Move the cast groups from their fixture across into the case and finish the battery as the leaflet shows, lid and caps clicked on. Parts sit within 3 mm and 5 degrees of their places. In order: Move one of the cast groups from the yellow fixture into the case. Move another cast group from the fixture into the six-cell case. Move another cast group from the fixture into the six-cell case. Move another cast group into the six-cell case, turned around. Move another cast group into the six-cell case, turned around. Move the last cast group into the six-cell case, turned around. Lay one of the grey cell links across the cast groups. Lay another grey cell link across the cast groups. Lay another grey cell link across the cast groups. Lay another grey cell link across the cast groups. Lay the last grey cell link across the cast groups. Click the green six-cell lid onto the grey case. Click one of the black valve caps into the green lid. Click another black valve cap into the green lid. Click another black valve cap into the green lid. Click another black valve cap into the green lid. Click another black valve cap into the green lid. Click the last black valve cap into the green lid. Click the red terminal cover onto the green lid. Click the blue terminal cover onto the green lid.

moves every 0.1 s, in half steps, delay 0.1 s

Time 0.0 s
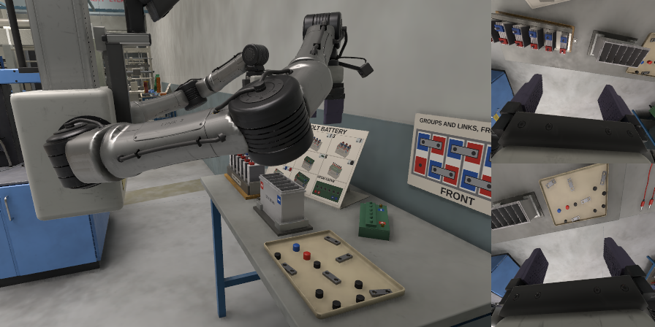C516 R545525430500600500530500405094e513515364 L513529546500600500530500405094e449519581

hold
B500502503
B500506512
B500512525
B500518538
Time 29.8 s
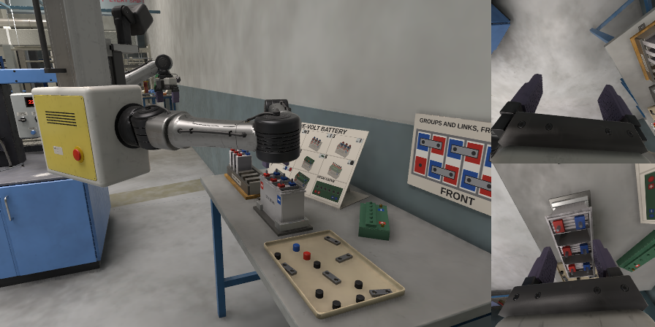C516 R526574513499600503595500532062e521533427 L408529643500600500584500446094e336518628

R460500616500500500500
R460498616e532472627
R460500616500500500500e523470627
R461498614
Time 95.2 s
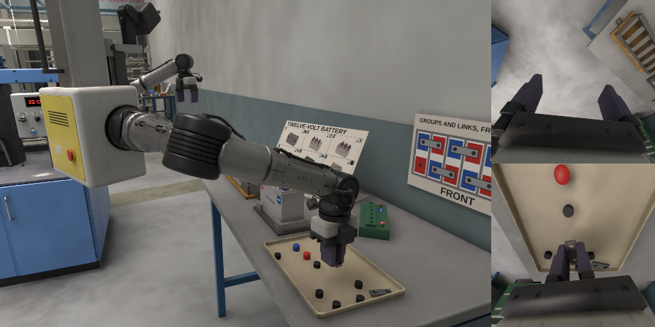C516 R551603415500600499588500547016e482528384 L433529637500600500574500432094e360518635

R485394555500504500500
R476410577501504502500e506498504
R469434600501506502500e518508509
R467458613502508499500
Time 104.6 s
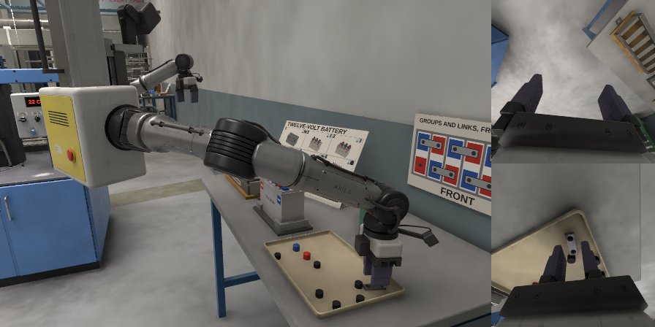C516 R573611405500600500505500400028e499533396 L433529637500600500574500432094e360518635

R499512503
R500524504500502500500
R499528503
R500524500500500500480
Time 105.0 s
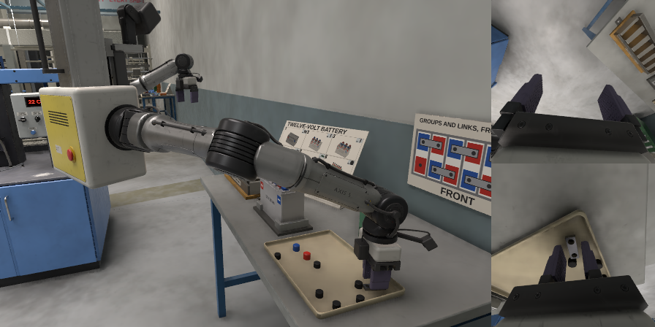C516 R573614405500600500504500400028e499533397 L433529637500600500574500432094e360518635

R500516500
hold
hold
hold
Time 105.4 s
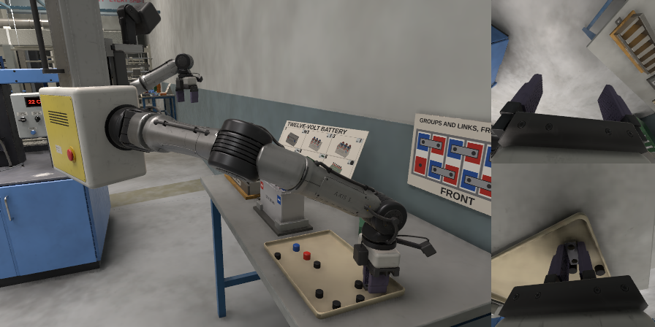C516 R573617405500600500504500400016e501534398 L433529637500600500574500432094e360518635

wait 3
R500496500
R500484500
R500464500
R500432500
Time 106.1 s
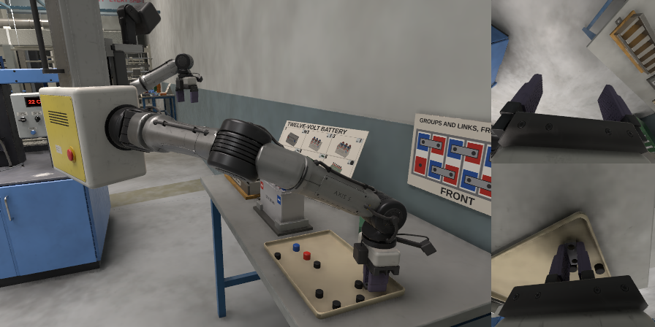C516 R573616405500600500504500400016e500534398 L433529637500600500574500432094e360518635

R500404504500502500500
R496388511500506500500
R490384525501512502500
R480392546501522502500
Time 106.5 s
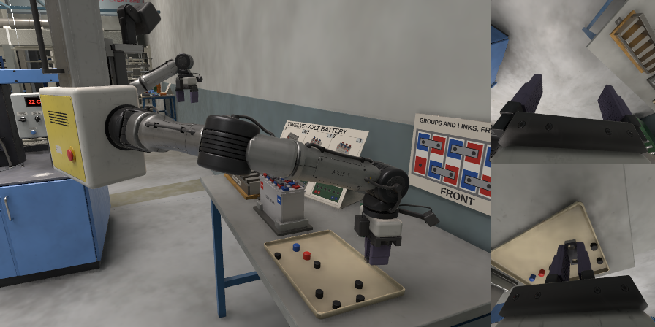C516 R573597406501600500502500400016e495530393 L433529637500600500574500432094e360518635

R471406568500530500500
R464432589500540500500e489498492
R456458605501546502500e500504500
R454480614501550502500e511504508
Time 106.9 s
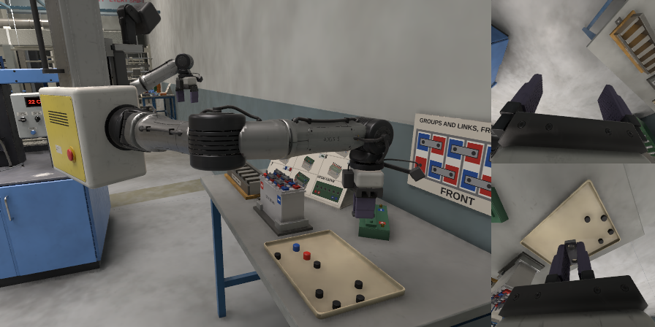C516 R567577420501600500481500402016e491527390 L434529637500600500574500432094e360518635

R452494618501552502500e518508513
R450500619501552502500
R452502618501552502500
R452502618503554501500
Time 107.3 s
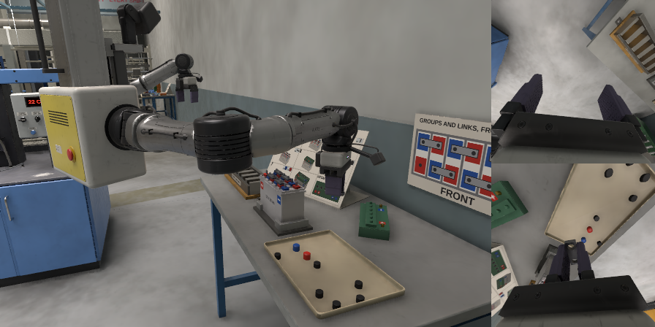C516 R557574444500600499446500416016e494529392 L433529637500600500574500432094e360518635

R452502618502552499500
R449502617500552500500
R452502614501550502500
R460502598501544502500
